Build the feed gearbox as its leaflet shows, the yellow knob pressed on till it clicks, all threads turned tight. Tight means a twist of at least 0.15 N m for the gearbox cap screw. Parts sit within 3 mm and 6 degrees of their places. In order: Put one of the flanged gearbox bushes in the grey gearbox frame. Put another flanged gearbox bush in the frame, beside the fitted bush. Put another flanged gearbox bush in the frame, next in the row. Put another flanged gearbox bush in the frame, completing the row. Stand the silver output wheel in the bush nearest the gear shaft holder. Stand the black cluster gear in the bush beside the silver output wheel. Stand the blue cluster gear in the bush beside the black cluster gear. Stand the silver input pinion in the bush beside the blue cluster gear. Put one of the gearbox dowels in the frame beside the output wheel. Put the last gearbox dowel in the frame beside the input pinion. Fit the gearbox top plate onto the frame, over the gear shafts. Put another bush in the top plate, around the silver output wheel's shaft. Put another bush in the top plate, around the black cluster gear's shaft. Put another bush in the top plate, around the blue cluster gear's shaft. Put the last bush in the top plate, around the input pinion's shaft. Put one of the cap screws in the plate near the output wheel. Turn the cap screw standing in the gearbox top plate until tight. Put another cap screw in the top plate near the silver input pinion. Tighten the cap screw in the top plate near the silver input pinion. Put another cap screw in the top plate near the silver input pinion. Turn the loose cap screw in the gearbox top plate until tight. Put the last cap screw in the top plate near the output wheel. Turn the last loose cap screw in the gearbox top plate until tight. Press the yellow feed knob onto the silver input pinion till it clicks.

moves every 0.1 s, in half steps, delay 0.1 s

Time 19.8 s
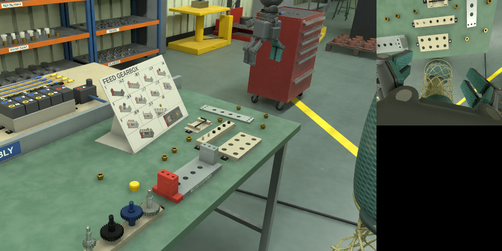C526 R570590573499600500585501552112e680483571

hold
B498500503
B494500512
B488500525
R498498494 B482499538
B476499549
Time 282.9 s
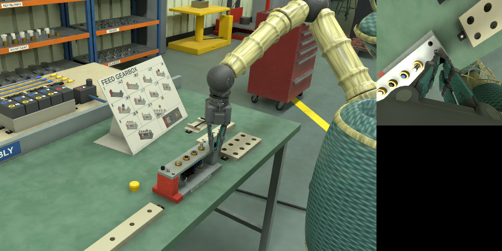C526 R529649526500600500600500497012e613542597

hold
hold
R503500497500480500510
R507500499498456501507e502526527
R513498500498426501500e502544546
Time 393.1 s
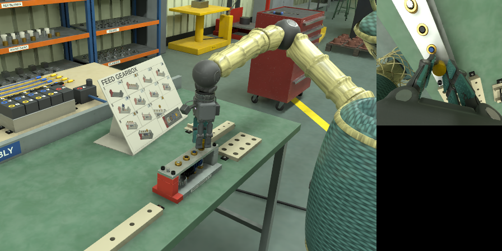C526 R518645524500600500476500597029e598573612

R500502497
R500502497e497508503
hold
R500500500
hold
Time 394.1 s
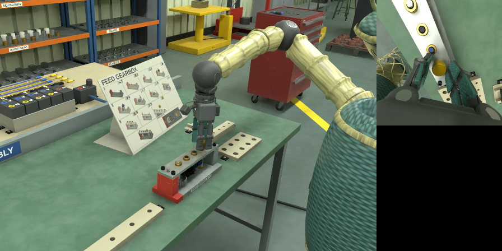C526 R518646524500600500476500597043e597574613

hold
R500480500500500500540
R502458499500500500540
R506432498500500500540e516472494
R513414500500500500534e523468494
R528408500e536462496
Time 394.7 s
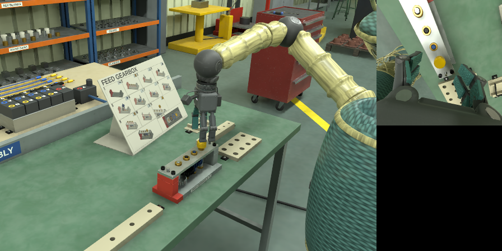C526 R518635524500600500476500597088e600570612

R543410495e541462499
R546424496e540466501
R541444497e534474500
R527468498e521486500
R514484498e510494499
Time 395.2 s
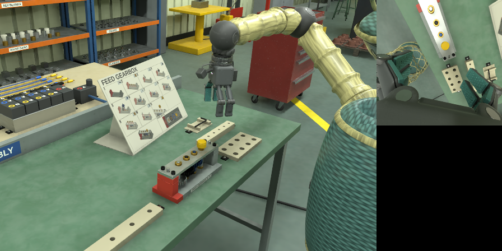C526 R529614523499600500476500597112e610561612

R504494499
hold
R500500500
hold
hold
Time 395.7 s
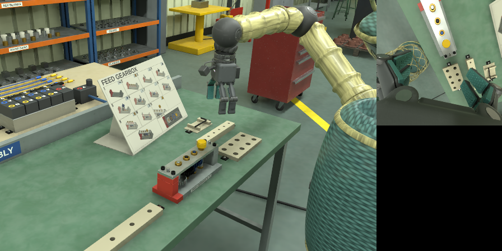C526 R530613523500600500476500597112e611560612

hold
hold
hold
hold
hold
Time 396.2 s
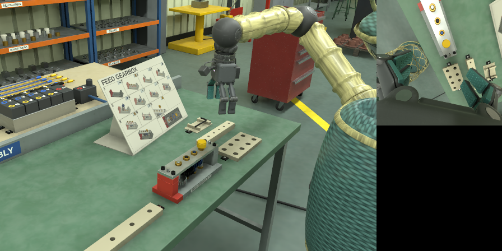C526 R530613523500600500476500597112e611560612

done
